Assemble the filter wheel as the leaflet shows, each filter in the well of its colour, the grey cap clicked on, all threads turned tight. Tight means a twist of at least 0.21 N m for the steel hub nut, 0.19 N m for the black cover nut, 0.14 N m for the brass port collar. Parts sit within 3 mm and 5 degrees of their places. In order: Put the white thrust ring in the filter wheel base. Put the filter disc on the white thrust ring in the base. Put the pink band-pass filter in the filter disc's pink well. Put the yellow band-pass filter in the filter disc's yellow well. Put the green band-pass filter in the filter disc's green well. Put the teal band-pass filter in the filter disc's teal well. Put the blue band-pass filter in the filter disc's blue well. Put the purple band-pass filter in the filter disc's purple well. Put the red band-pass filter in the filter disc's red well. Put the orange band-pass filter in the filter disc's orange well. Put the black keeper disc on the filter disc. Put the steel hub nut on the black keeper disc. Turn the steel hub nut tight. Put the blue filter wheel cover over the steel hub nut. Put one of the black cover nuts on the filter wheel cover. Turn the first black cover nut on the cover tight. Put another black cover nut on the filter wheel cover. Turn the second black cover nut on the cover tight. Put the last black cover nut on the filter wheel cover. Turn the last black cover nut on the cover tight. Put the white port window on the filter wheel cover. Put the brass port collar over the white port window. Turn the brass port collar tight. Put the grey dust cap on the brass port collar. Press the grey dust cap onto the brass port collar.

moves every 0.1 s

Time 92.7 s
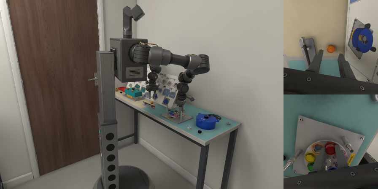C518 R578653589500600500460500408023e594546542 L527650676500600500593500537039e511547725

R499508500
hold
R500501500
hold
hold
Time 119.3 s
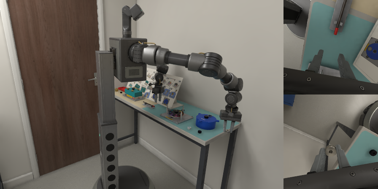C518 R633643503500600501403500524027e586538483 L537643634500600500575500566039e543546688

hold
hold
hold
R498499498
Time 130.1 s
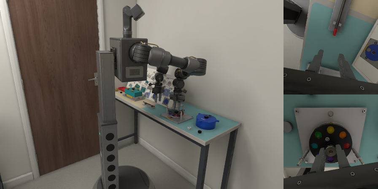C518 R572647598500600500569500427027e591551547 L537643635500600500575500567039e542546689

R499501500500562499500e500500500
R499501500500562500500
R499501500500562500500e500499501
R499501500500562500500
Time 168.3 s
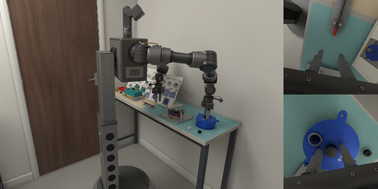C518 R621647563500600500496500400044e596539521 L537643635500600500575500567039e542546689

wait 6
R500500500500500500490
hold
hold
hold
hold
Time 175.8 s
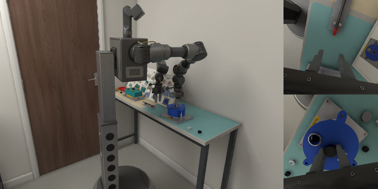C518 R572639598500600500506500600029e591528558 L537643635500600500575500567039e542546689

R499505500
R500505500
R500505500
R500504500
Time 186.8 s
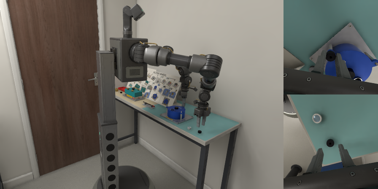C518 R602649534500600500585500552039e589541488 L589642610500600500459500409024e553540648

L498500501500547500500
L498500501500532500500e500499501
L498500501500523500500
L499500501500521500500e500501501
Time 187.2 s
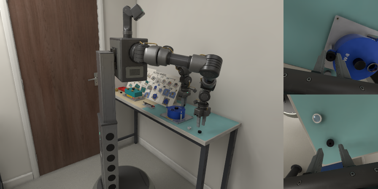C518 R602649534500600500585500552039e589541488 L588642610500600500424500435024e553539648

L499500501500520500500
L499500501500523500500e500500500
L499500501501535500500e499501500
L499500501501550500500e499503501
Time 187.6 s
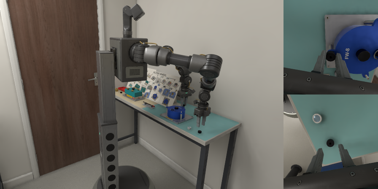C518 R602649534500600500585500552039e589541488 L588642610500600500405500469024e553539648

L499500501500559500500e500502501
L499500501500562500500e500498500
L499500501500562500500
L499500501500558500500
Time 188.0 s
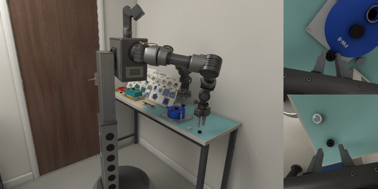C518 R602649534500600500585500552039e589541488 L588642610500600500412500548024e553539648

L500500501500539500500
L500499501501518500500
hold
hold
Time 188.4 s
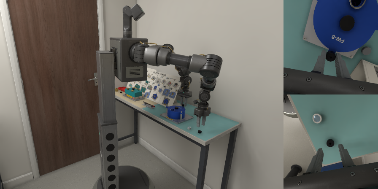C518 R602649534500600500585500552039e589541488 L588642610500600500427500569024e553536646

hold
L500499501500477500510
L500499501500455500508
L500499501500441500500
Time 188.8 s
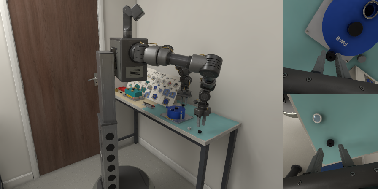C518 R602649534500600500585500552039e589541488 L588642610500600500407500538032e553538647

L500500501500440500500
L499501501500441500500
L499500500500440500500
L500500499500440500500
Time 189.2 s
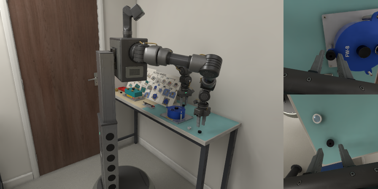C518 R602649534500600500585500552039e589541488 L588642610500600500408500460032e552544650

L500500500500440500500
L500500500500441500500
L500500500500440500500
L499500500500441500500
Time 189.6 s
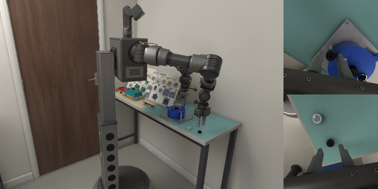C518 R602649534500600500585500552039e589541488 L588642610500600500465500406032e551550652

L500500501500441500500e499506501
L500500500500440500500e500500500
L500500500500440500500e501498499
L499500499500440500500e500500499
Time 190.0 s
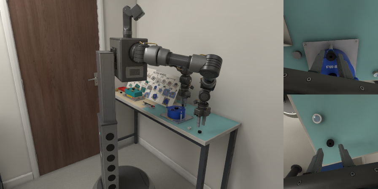C518 R602649534500600500585500552039e589541488 L588642610500600500543500410032e551551652

L499500500500441500500e500500500
L500499500500440500500e500500499
R500500500 L500499501500440500500e500500500
L500500500500440500500e500500499
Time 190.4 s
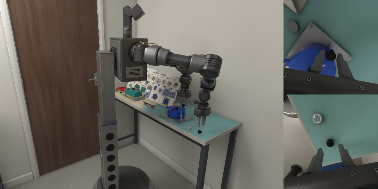C518 R602649534500600500585500552039e589541488 L588642610500600500595500467032e550551652

L500500500500440500500e499503500
L500500500500441500500e500500499
L500500501500441500500e500498500
L500500500500441500500e500499499
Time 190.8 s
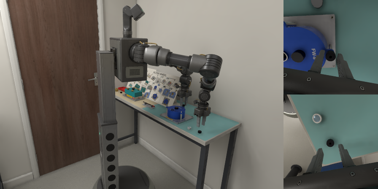C518 R602649534500600500585500552039e589541488 L588642610500600500590499545032e550551652

L499500500499440500500e500500502
L499500500499440500500e501498501
L500500501500440500500
L500499500500440500500e500502499
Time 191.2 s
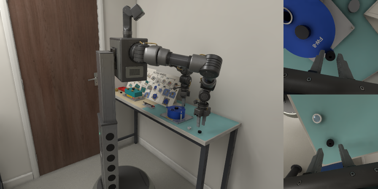C518 R602649534500600500585500552039e589541488 L588642610500600500530500595032e550551652

L499500500500448500481
L500499500500486500500e501495500
L500500500500527500500
L500500500500555500500
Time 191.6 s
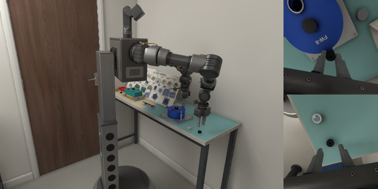C518 R602649534500600500585500552039e589541488 L588642610500600500524500597024e551551652

L500500500500562500500
L500500500500563500500e504482495
L500500500500562500500
L500500500500562500500
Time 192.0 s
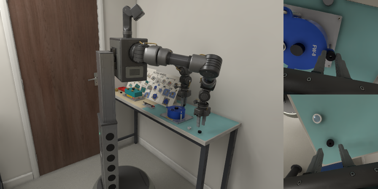C518 R602649534500600500585500552039e589541488 L588642610500600500588500547024e552545650

L500500500500562500500
L499500500500562500500
L499500500500560500500e501489495
L499500500501546500500e499497498
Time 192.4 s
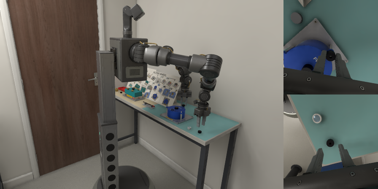C518 R602649534500600500585500552039e589541488 L588642610500600500595500469024e553539648

L499500500500532500500
L499500500500523500500
L499500500500521500500e500501500
L499500500500520500500e499506503
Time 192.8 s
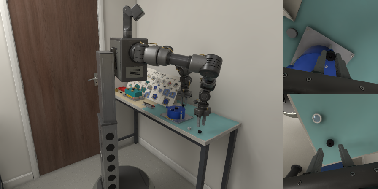C518 R602649534500600500585500552039e589541488 L588642610500600500580500440024e553539648

L499500500500523500500
L499500500500535500500e500500500
L499500500500550500500e499499501
L499500500500559500500e500499500
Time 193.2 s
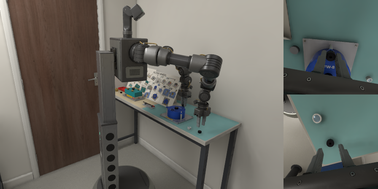C518 R602649534500600500585500552039e589541488 L588642610500600500539500408024e553540648

L499500500500561500500e500500500
L499500500500562500500e500501500
L499500500500562500500e500500500
L499500500500562500500e500500500
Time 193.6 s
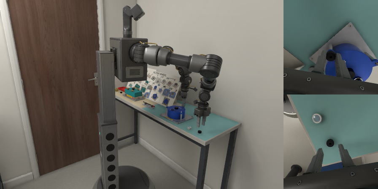C518 R602649534500600500585500552039e589541488 L588642610500600500458500409024e553540648

L499500500500562500500e499501502
L499500501500561500500e500502502
L499500501500562500500e500500501
L499500501500562500500e500499500
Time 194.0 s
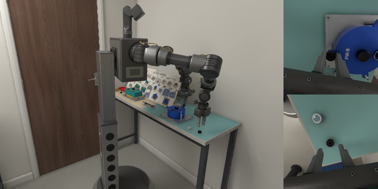C518 R602649534500600500585500552039e589541488 L588642610500600500405500468024e553540648

L499500501500562500500e501501499
L499500501500563500500
L499500501500563500500e501492496
L499500501500562500500e501493496
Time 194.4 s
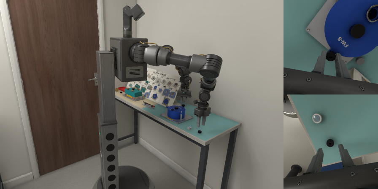C518 R602649534500600500585500552039e589541488 L588642610500600500413500549024e553538647

L499500501500558499500
L499500501500539499500
L499500501500518500500
hold
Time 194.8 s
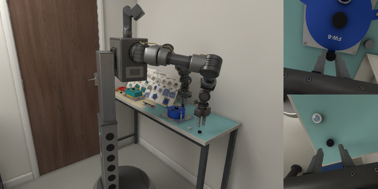C518 R602649534500600500585500552039e589541488 L588642610500600500443500582024e553536646

hold
hold
L500500501500476500510
L500500501500453500509
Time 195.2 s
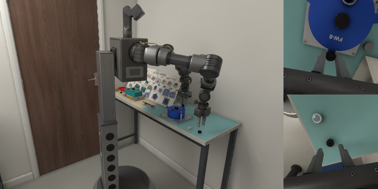C518 R602649534500600500585500552039e589541488 L588642610500600500430500571032e553536647

L500500501500439500500
L500500500500438500500
L500500500500438500500
L500500500500438500500
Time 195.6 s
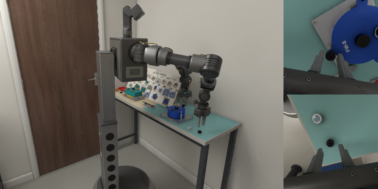C518 R602649534500600500585500552039e589541488 L588642610500600500400500497033e552543650

L500500500500438500500
L500500500500438500500
L500500500500438500500
L500500501500439500500
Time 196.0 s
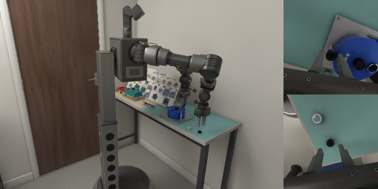C518 R602649534500600500585500552039e589541488 L588642610500600500435500424033e551549651

L499500500500438500500
L500500500500439500500e499506500
L499500500500439500500e500500500
L500500500500439500500e500498500
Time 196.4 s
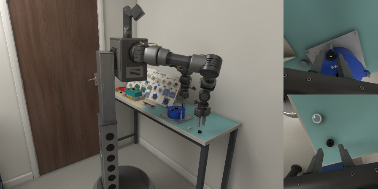C518 R602649534500600500585500552039e589541488 L588642610500600500512500401033e550552652

L500500500500438500500e500500499
L500500500500438500500e500500499
L500499500500438500500e500500499
L500499500500438500500e500500499
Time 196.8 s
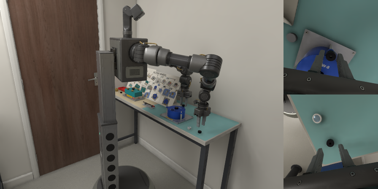C518 R602649534500600500585500552039e589541488 L588642610500600500581500442033e550552652

L500500500500438500500e499500500
L499500500500438500500e500500500
L499500501500438500500e500501500
L500500501499438500500e501501500
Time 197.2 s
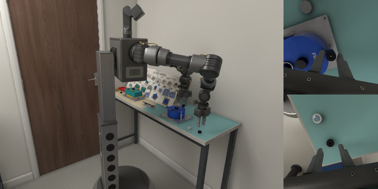C518 R602649534500600500585500552039e589541488 L588642610500600501598500520033e550552652

L500500500499438500500e501497500
L500500500499437500500
L500500500500438500500e500500499
L499500500500438501500e500499499
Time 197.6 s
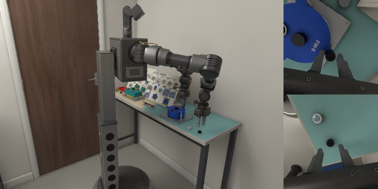C518 R602649534500600500585500552039e589541488 L588642610500600500551500586033e550553652

L500499500500438500500
L500500500500445500480
L500500501500484500500e499502501
L499500501500527500500
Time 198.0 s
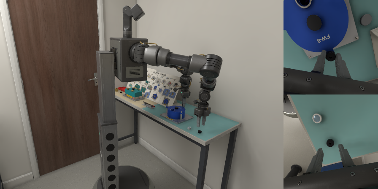C518 R602649534500600500585500552039e589541488 L588642610500600500507500600024e550554652

L500500500500555500500
L500500500500562500500e504483497
L500500500500563500500
L500500500500563500500
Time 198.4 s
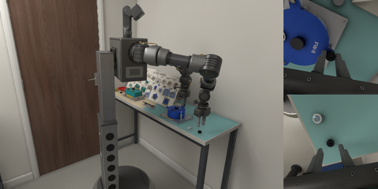C518 R601649534500600500585500552039e589541488 L588642610500600500577500564024e551548651

L499500500500562500500
L499500500500562500500
L499500500500563500500
L499500500500563500500
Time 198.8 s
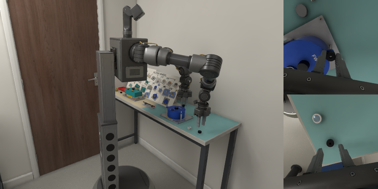C518 R602649534500600500585500552039e589541488 L588642610500600500599500486024e552543649

L499500500500562499500e502489496
L499500500500561499500e501496499
L499500500500562500500e500499499
L499500500500562500500e500502500
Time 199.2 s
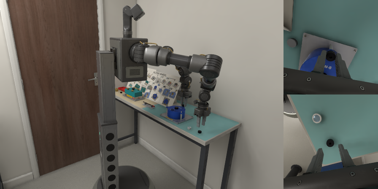C518 R602649534500600500585500552039e589541488 L588643610500600500557500418024e553540648

L499500500500562500500e499501501
L499500500500562500500e500499499
L499500500500562500500e500499499
L499500500500561500500e499501501
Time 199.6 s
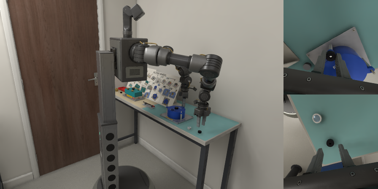C518 R602649534500600500585500552039e589541488 L588643610500600500478500402024e553540648

L499500500500562500500e500502500
L499500500500562500500e499501501
L499500501500562500500e499501502
L499500501500559500500e500499500
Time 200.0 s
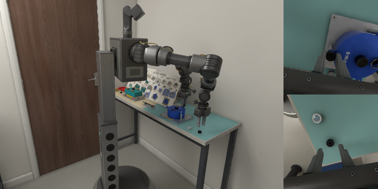C518 R602649534500600500585500552039e589541488 L588643610500600500413500450024e553540648

L499500501500546500500e500499500
L499500501500532500500e499501502
L499500501500523500500
L499500501500521500500
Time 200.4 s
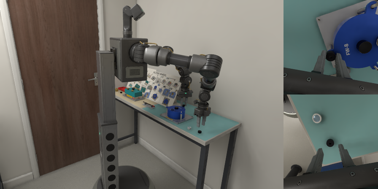C518 R602649534500600500585500552039e589541488 L588643610500600500400500492024e553540648

L499500501500520500500e500499500
L499500501500523500500e500502501
L499500501500535500500e499503503
L499500501500550500500
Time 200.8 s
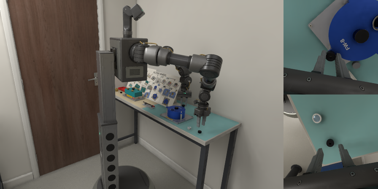C518 R602649534500600500585500552039e589541488 L588643610500600500405500531024e553540648

L499500500500559500500
L499500500500558500500
L499500501500538500500
L499500501500517500500
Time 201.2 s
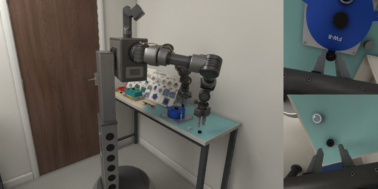C518 R602649534500600500585500552039e589541488 L588643610500600500442500582024e553536646

hold
hold
hold
L499500500500476500510
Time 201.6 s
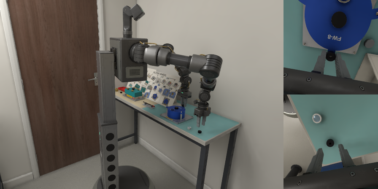C518 R602649534500600500585500552039e589541488 L588643610500600500443500582024e553535645

L499500500500453500508
L500500500500439500500
L500500501500438500500
L500500501500438500500
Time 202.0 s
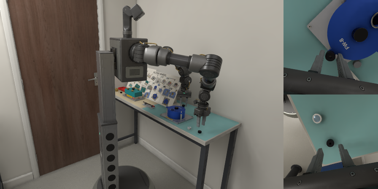C518 R602649534500600500585500552039e589541488 L588643610500600500401500517032e552541648

L500500500500438500500
L500500500500439500500
L500500500500438500500
L500500501500438500500
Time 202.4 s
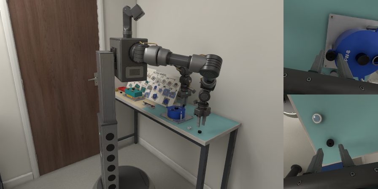C518 R602649534500600500585500552039e589541488 L588643610500600500420500439032e551547651

L500500500500438500500
L500500500500438500500
L500500500500438500500e498509501
L499500500500438500500e499503501
